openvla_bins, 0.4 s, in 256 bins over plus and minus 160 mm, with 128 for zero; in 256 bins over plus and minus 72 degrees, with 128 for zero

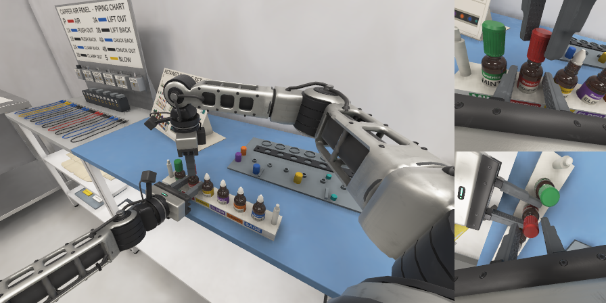R -101 43 514, 0 84 55, -18 -54 82, 34. L -102 94 543, 50 -32 81, 86 28 -42, 41. Base. Camera 422, 0 -84 -55

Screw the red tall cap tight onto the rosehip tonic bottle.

128 128 128 128 62 84 79 128 128 128 128 128 128 94 128 128 128
